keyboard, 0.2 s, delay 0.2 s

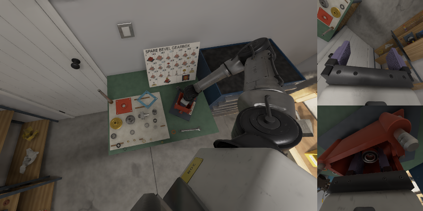R 202 760 327, -1 100 0, 64 1 77, 39. L -508 196 -127, 0 100 0, -68 0 -74, 94. Base. Head -47 68. Camera 1628, 0 93 37, 100 0 0

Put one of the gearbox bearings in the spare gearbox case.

R> d1 f1 w1 x8
